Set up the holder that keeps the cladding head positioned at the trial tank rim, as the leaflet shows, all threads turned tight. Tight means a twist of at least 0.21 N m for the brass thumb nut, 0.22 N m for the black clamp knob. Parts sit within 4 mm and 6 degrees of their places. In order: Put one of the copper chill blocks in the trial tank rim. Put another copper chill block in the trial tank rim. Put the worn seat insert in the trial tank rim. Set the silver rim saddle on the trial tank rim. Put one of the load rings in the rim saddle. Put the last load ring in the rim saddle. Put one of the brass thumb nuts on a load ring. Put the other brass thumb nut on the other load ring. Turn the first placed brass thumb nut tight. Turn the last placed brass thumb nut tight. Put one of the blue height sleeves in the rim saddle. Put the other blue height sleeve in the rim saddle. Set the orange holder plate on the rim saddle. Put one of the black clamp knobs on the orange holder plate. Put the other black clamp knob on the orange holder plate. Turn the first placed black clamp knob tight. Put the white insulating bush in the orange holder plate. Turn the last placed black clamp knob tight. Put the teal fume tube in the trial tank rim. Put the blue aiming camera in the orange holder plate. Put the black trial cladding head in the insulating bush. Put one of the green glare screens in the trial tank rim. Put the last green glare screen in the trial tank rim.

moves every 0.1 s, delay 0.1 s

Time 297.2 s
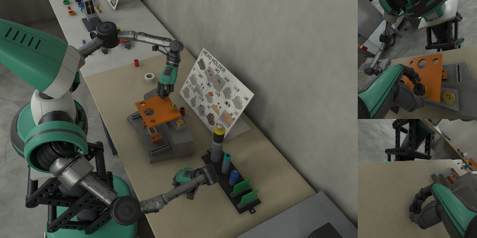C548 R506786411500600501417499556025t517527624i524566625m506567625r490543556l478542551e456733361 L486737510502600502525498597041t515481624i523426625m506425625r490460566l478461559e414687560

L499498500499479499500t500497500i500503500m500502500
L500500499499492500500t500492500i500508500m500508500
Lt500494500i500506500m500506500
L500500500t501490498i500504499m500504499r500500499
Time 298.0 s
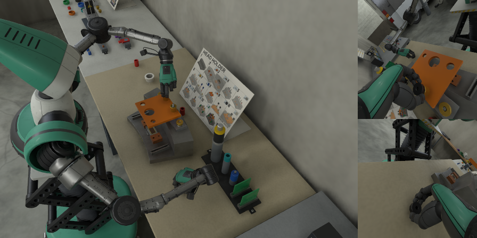C548 R506786411500600501417500556025t516527624i524566625m506567625r490543556l478542551e456733361 L486737510501600501496499600026t516473624i523433625m506432624r490460563l479461557e410686563

Lr500500497l500500498
Lr500500497l500500498
Lr500500497l500500498
hold
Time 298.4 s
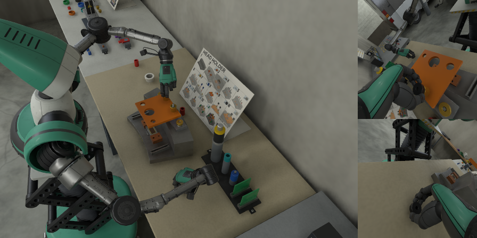C548 R506786411500600501417500556025t516527624i524566625m506567625r490543556l478542551e456733361 L486737510501600501496499600025t516473624i523434625m505433624r490460560l479460554e410686563

Rt501532487 Lt502468487i498515495m500514494r500499498l500499498
Lt502469488i498514495l500499498
hold
Lt502470489i498514496m500514495r499499499l500499499
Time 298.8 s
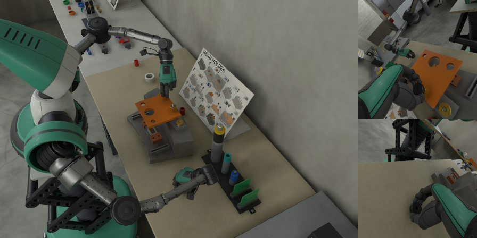C548 R506786411500600501417500556025t515527624i524566625m506567625r490543556l478542551e456733361 L486737510501600501496499600025t515473624i524434625m505433624r490459557l478459552e410686563

L501499499500506500500l500499499
L501499499500517500500
L501499499501524500500t501471489r500499499
L501499499501525500500i498513496m501513495
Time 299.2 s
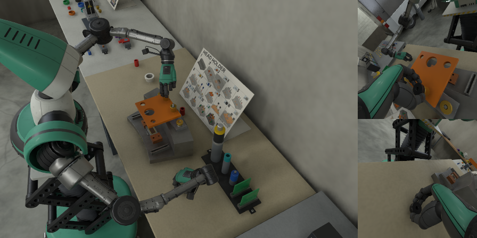C548 R506786411500600501417500556025t515527624i524566625m506567625r490543556l478542551e456733361 L486737510501600501514499599024t519473624i523434625m505433624r490458556l478458551e414687560

L500499499500522500500t496472490r500499499
L499499499500519500500e513498489
L499499499500514500500t492473490m501510496
hold
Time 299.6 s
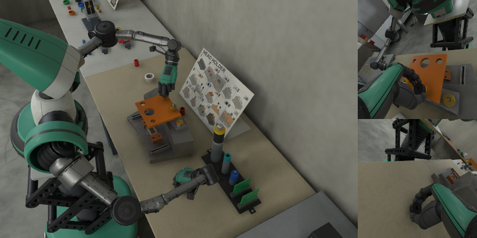C548 R506786411500600501417499556025t515527624i524566625m506568625r490543556l478542551e456733361 L486737510502600500539499592024t521473624i523433625m505434624r490457556l478458551e419687556

Lt491473490i499513496
hold
Lt491473490
L498499499500503500500t491473490
L498499500501512500500
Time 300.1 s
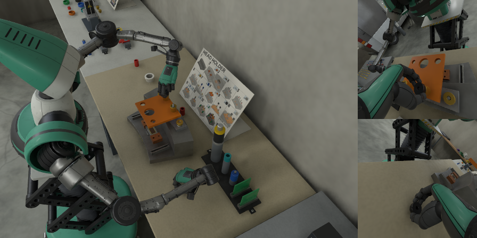C548 R506786411500600501417499556025t515527624i524566625m506568625r490543556l478542551e456733361 L487737510502600500540499592025t519473624i523433625m506434624r490457556l478458551e420687556

L498499500501521500500
L498499500501525501500t490474490
L499499499500523500500
L501499498500520500500
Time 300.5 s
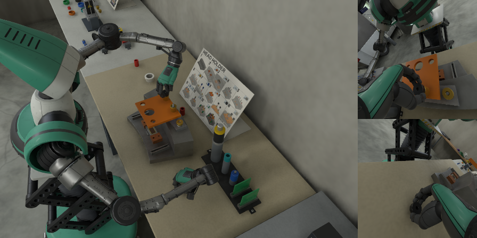C548 R505786411500600501417500556025t515527624i524566625m506568625r490543556l478542551e456733361 L486737510502600500564499577024t519473624i523435625m506433625r490457556l478458551e425688551

L501499498500516500500t490473489m500512495e510497488
L501499498501511500500
Lt489471488m500514494
Li499511496m500515494
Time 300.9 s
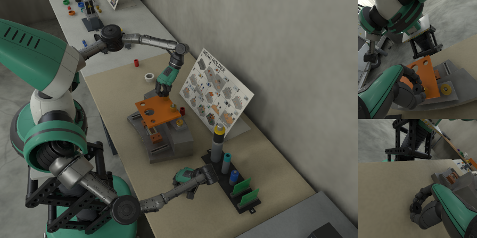C548 R505786411500600501417500556025t515527624i524566625m506568625r490543556l478542551e456733362 L485737511501600500575499567023t519472624i523436624m506432624r490457556l478458551e427687548

L502499496t489471488
hold
L502499496500506499500
L503499496500517500500t489472488i498509497
L503499495500524500500
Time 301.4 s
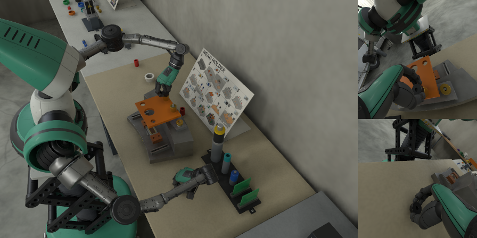C548 R505786411500600501417500556025t515527624i524566625m506568625r490543556l478542551e456733362 L485737511502600501578498563022t518471624i524438623m507432624r490457556l478458551e429687546

L503499494500524500500t488473489i499507498
L503499494500521499500
L503499493500518499500t498473490i499509498m499514495e508496488
L502498492500514500500e506496490
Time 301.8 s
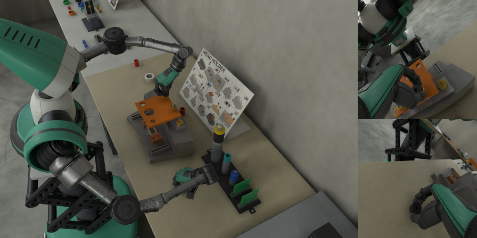C548 R505786411500600500417500556025t515527624i524566625m506568625r490543556l478542551e456733362 L486737512502600500593499538017t521468623i524439623m507432625r490457556l478458551e432687542

Lt497479491i498506498m498513495e504497493
R501500498500500500500 Lt493483493i498505498m499512496
Lt493485494i498504498m499510496
Lt493486495
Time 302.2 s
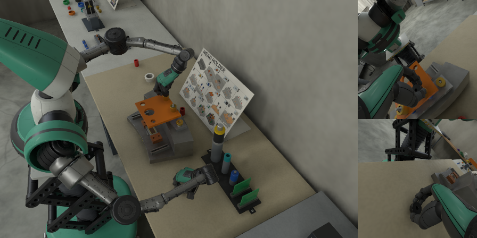C548 R506786411500600500417500556025t515527624i524566625m506568625r490543556l478542551e456733362 L486737512501600500596499529014t525465622i523439624m506432625r490457556l478458551e433687540

Lt495487495i499503499m500509497
Lt494494498i499500500m500506498r500501502l500501501
L502499493t492506501i500493501m500499500r500502507l501502505
Lt491515502i501488502m500494501r500502506
Lt490516502i501489501m500494501l500501504
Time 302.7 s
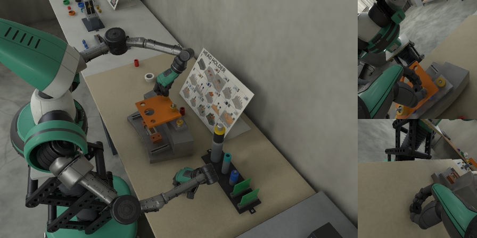C548 R506786411500600500417500556025t515527624i524566625m506568625r490543556l478542551e456733362 L486737511501600500596499529021t526468623i523434624m506431625r490459560l478460554e433687540

Lt489512501m500495501r500500502
Lt494505500i500498500m500498500r500500502l500500502
Lt499500500r500500502
Lt501498500r500500502l501500502
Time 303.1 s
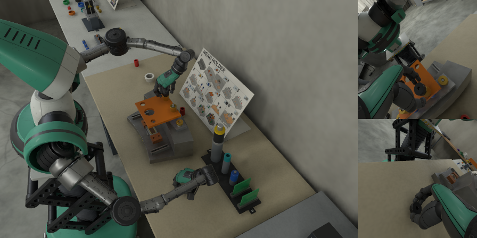C548 R506786411500600500417500556025t515527624i524566625m506568625r490543556l478542551e456733361 L486737509501600500596499528043t513483624i524425625m506425626r490460563l478460557e433687540

Lr500500502
L500499500500496500500t501499500
L500499500500477499500l500501501
L499500501500455499500e481500527
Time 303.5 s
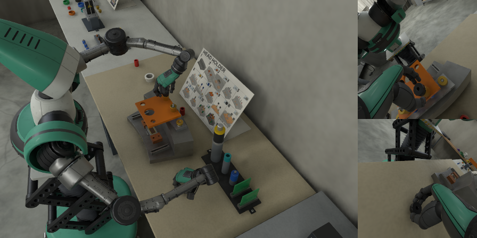C548 R506786411500600501417500556025t515527624i524566625m506568625r490543556l478542551e456733362 L486737510501600500594499533041t515481624i524426625m506425625r490460566l479460559e432687542

L499500502499442499500
L499499501498439500500
L499499500498439500500e455499540
L499499500498442499500
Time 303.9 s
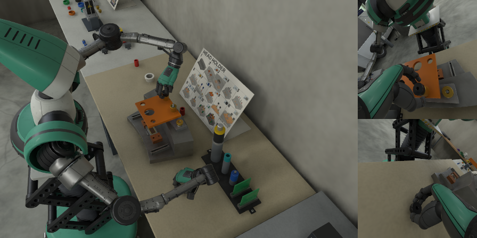C548 R506786411500600500417500556025t515527624i524566625m506568625r490543556l478542551e456733362 L486737510502600501544498590040t515481624i524426625m506425625r490460566l478461559e419687557

L499498500498459499500
L499499500499479499500t500497500i500503500m500503500
L500499499499492500500t500491500i500508500m500509500
Lt500497500i500503500m500503500
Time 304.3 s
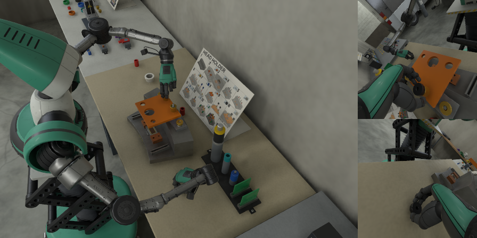C548 R506786411500600500417500556025t515527624i524566625m506568625r490543556l478542551e456733362 L486737510502600501497499600037t515480624i524427625m506427625r490460566l478461559e410687563

L500500500500500500500t501490498i499505499m500505498r500500499l501500499
Lt502478493i499509497m500509496r500500497l501500497
Lt503466487i498516495m500516494
Rt504532487m500483492 Lt503467487i498516495m499516494r500500497l501500497
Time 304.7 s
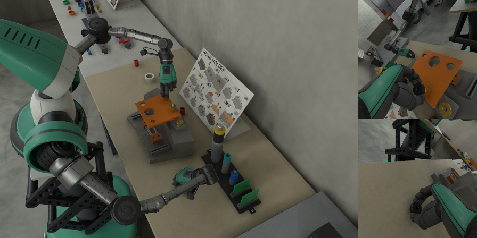C548 R506786411500600500417500556025t515527624i524566625m506568625r490543556l478542551e456733362 L486737510502600501497499600026t516473624i524432625m506431624r490460564l479461558e410687563

Lt503467487i498516495m499517494r500500497l501500497
Li498516495
Lr500500497l500500498
Lr500499497l500500498
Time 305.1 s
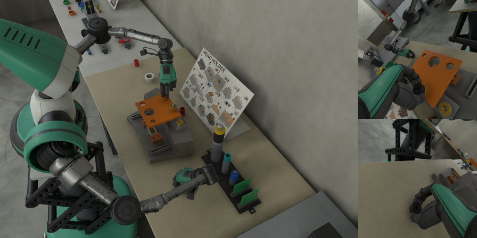C548 R506786411500600500417500556025t516527624i524566625m506567624r490543556l478542551e456733362 L486737510502600501497499600025t516473624i524433624m505432625r490460561l479461554e410687563

hold
hold
L500499500500511500500t502469488i498515496m500515494r500499498l500499499e510498494
L500499500500522500500
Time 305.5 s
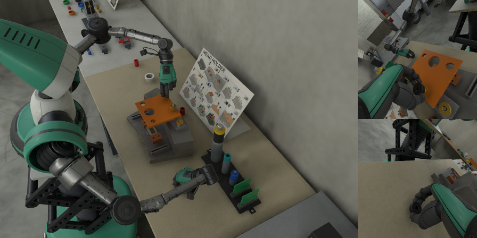C548 R506786411500600500417500556025t516527624i524566625m506567624r490543556l478542551e456733362 L486737510502600501497499600025t516473624i524433624m505432625r490459558l479461553e411686563

L501499499500525500500
L500499499500523500500t499471489i498514496r499499499l500499499
L499499499501520500500t495472489m501513495
L499499499501516500500t493473490i498514496m501512495r499499499l500499499
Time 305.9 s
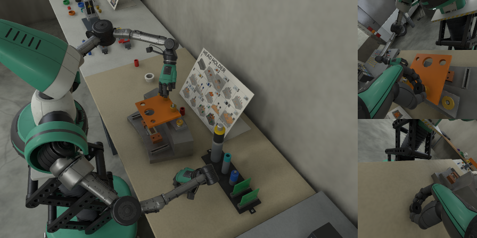C548 R506786411500600500417500556025t516527624i524566625m506567624r490543556l478542551e456733361 L486737510502600500530499596024t522472624i524433625m505433625r490458556l478459551e418688558

L499500499500510501500t492473490i498513496l500499500
Lt492474490m501511495
Lt491474491r500499500
Lm501510496
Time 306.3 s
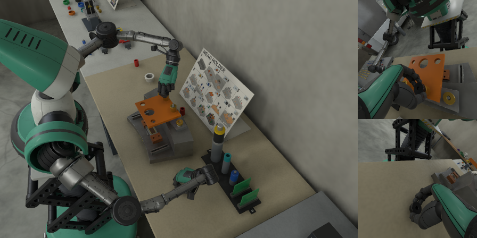C548 R506786411500600500417500556025t516527624i524566625m506567624r490543556l478542551e456733361 L486737510502600500540499592024t520473624i523433625m505434624r490457556l478458551e420688556

Lt490474490
Lt495486496i499507498m501505498
Rt502533487 Lt501500500i500499500m500501500
L498499500t502501500m500499500
Lt501501500i500498500m500498500
Lt500501500i500498500m500498500
